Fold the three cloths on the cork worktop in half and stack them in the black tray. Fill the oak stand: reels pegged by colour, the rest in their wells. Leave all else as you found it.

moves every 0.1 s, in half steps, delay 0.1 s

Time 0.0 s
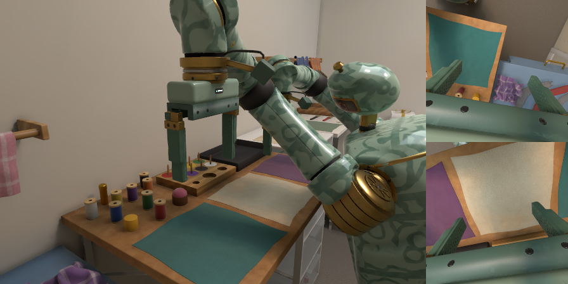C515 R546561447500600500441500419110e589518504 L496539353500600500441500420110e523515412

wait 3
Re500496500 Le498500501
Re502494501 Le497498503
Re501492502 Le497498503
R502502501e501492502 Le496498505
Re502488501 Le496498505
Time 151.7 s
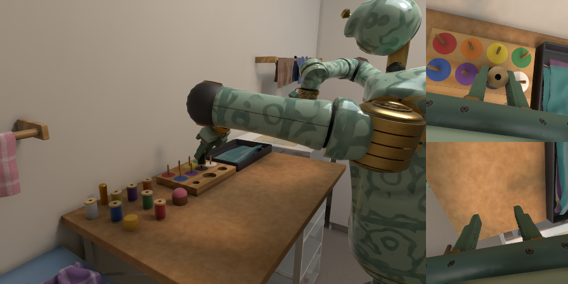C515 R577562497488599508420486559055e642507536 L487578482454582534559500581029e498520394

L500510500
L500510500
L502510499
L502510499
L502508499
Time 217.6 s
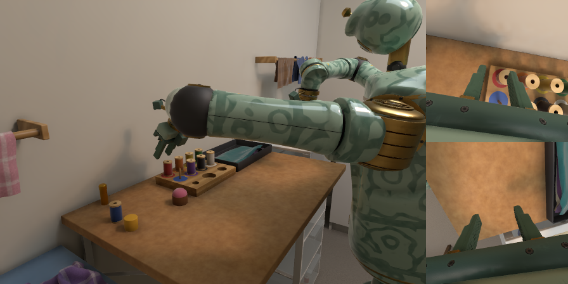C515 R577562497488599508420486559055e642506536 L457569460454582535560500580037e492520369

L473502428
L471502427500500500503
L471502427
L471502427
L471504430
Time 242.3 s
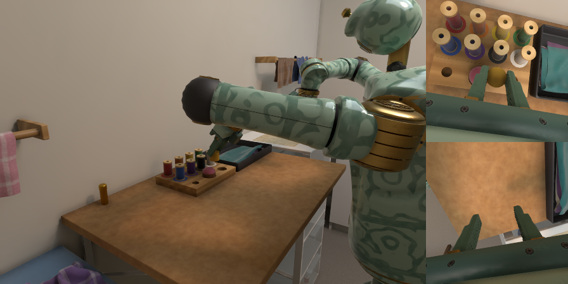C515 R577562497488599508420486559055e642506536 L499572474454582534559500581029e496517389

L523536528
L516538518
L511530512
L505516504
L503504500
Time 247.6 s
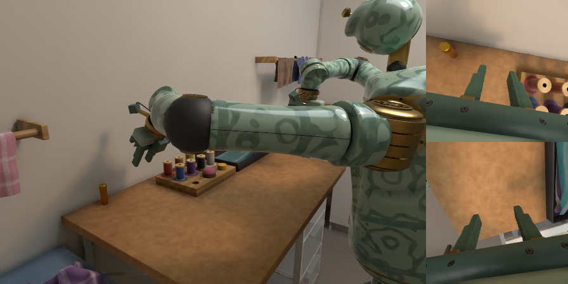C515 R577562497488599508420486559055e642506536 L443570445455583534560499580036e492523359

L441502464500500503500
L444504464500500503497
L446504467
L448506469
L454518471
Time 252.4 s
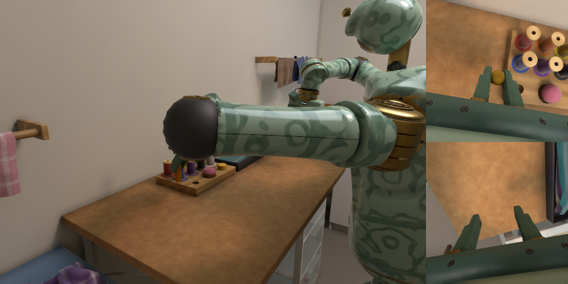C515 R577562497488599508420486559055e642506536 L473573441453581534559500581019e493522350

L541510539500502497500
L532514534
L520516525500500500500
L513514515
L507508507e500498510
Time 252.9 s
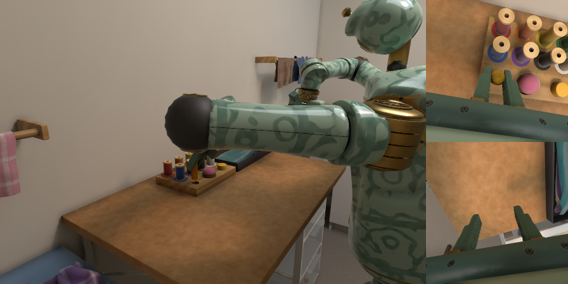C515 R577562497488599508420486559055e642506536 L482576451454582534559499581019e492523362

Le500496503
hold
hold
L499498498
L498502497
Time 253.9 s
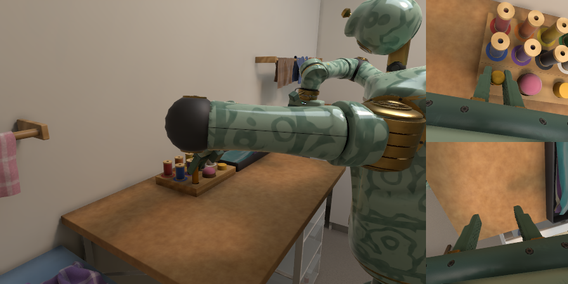C515 R577562497488599508420486559055e642507536 L482579452454582534559500581019e492524363

L502510499
L502510499
L502508499
L500508500
L500508500
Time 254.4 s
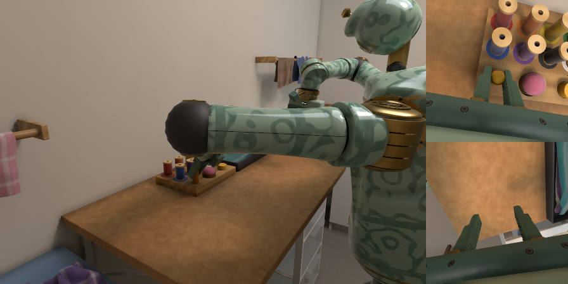C515 R577562497488599508420486559055e642507536 L483582452454582534559500581019e492526363

L503508500
hold
L500498500
hold
hold
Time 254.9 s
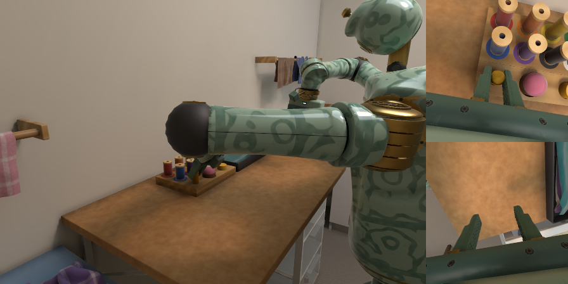C515 R577562497488599508420486559055e642507536 L483583452453582534559500581019e492526363

hold
L502500499
L502500499
L502500499500500500513
hold
L502494499
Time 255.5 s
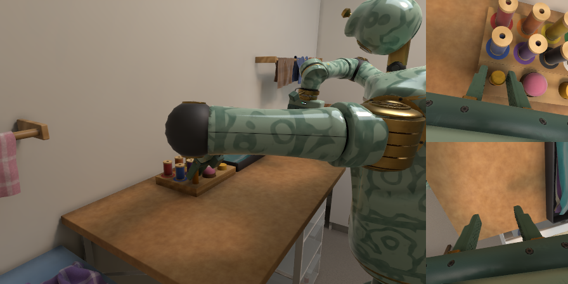C515 R577562497488599508420486559055e642507536 L483583452454582534559500581032e492526363

L502478499
L500462500
L500448500
L502446496498500501511
L509448489
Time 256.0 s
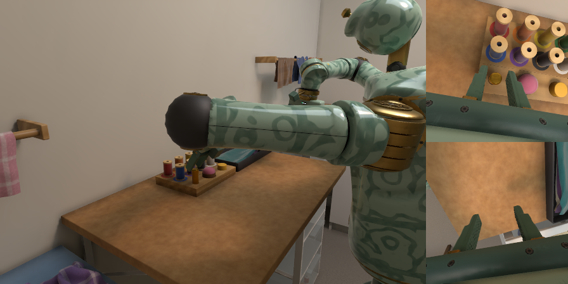C515 R577562497488599508420486559055e642507536 L483574452454582535559500581035e492523363

L519454479500500500513
L530460463
L537464453500500500514
L540470449
L540478449499500498519
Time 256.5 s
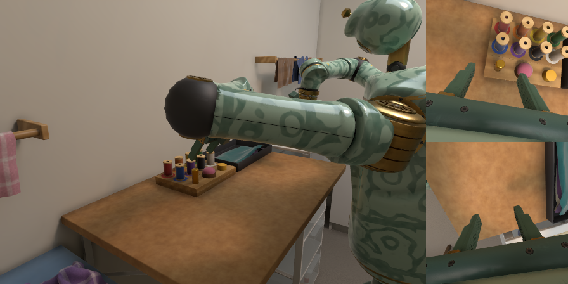C515 R577562497488599508420486559055e642507536 L490563443453581535560500580070e493516356

L538484450
L536488451500500500514
L531492455
L526494461497500500507e509488471
L520498470
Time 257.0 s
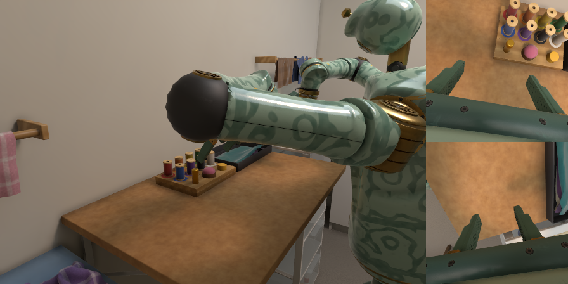C515 R577562497488599508420486559055e642507536 L499559430454581535560500580110e495514345

L515498479
L507500490
hold
hold
hold
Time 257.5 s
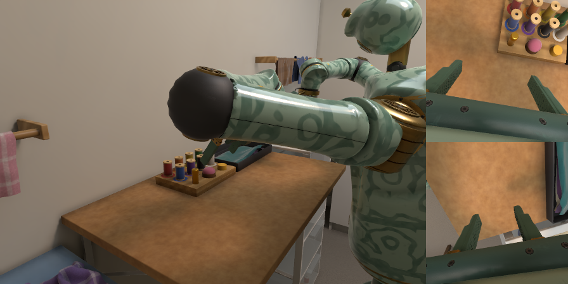C515 R577562497488599508420486559055e642506536 L501559426454582534560500580110e497513342

hold
hold
hold
hold
hold
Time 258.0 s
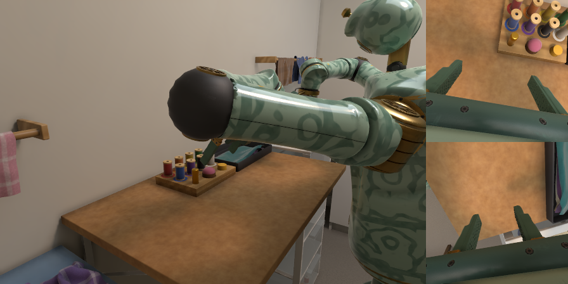C515 R577562497488599508420486559055e642506536 L501559426454582534560500580110e497513342

done
